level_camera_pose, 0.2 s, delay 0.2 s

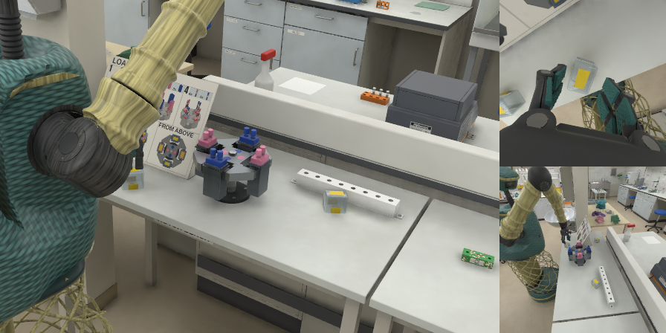R -279 790 1511, -1 100 0, 29 0 -96, 65. Base. Camera 881, 3 46 89, 100 -7 0
R430697628499600500529500404065 B500500500

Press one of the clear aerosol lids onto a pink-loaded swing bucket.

R430701628
